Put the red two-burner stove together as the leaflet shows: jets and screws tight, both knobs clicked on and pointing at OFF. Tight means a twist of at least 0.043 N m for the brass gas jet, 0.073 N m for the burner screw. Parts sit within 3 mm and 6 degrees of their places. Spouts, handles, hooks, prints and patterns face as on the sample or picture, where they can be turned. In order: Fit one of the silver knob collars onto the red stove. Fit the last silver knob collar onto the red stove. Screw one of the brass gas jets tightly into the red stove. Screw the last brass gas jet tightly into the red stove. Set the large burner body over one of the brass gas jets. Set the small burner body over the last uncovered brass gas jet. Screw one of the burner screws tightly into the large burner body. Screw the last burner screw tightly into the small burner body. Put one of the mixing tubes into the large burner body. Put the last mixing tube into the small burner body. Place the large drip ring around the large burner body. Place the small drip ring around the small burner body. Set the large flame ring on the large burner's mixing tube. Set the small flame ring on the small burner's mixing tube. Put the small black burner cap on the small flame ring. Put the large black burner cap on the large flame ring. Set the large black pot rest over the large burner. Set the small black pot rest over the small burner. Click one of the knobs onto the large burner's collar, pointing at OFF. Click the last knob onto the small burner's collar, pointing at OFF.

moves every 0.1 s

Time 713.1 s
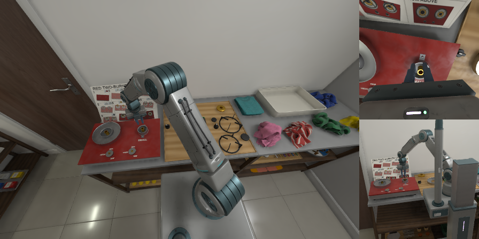C551 R436661371499600501595501532019e489550321

R570507507499510499500
R569507507500510500500
R569507506500509500500
R570507507500509499500
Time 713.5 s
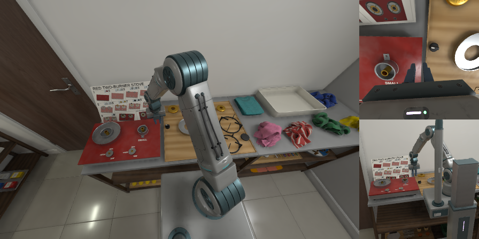C551 R465664374499600501598501519019e502544321

R570507507500510499500
R569507507500510500500
R570507506499510500500
R569507507499509500500
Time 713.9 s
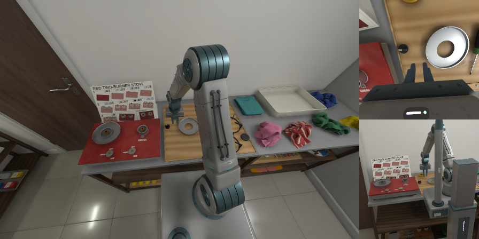C551 R493667376499600501600501505019e514541323

R568507507500509499500e534499506
R566507506500509499500e533501506
R561507505500508500500
R552508505500507500500
